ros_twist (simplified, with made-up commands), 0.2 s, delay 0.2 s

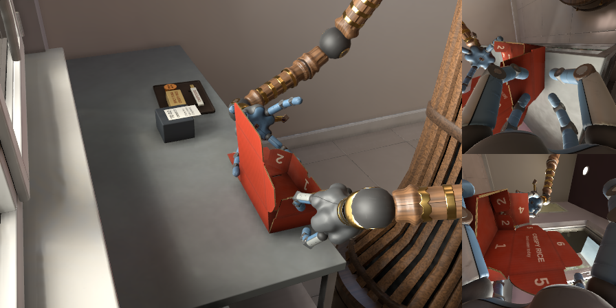R 596 -86 941, 6 98 19, 70 -17 70, 195, tips 0 -137 159, 138 0 162, 0 138 162, -137 0 162. L 594 214 893, -4 -73 -69, -69 52 -51, 64, tips 0 42 179, 42 0 179, 0 -42 179, -42 0 179. Base. Camera 1089 982 1675, -28 -78 -56, -94 33 0

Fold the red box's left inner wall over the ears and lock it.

right_twist: {linear: {x: 0.002, y: 0.000, z: 0.001}, angular: {x: 0.00, y: 0.00, z: 0.00}}
right_gripper: {position: 0.195}
right_thumb: {thumb_x: 0.000, thumb_y: 0.000, thumb_z: 0.000}
right_index: {index_x: 0.000, index_y: 0.000, index_z: 0.000}
right_middle: {middle_x: 0.000, middle_y: 0.000, middle_z: 0.000}
right_ring: {ring_x: 0.000, ring_y: 0.000, ring_z: 0.000}
left_twist: {linear: {x: -0.001, y: -0.008, z: 0.003}, angular: {x: 0.00, y: 0.00, z: 0.00}}
left_gripper: {position: 0.064}
left_thumb: {thumb_x: 0.000, thumb_y: 0.000, thumb_z: 0.000}
left_index: {index_x: 0.000, index_y: 0.000, index_z: 0.000}
left_middle: {middle_x: 0.000, middle_y: 0.000, middle_z: 0.000}
left_ring: {ring_x: 0.000, ring_y: 0.000, ring_z: 0.000}
cmd_vel: {linear: {x: 0.000, y: 0.000}, angular: {z: 0.00}}
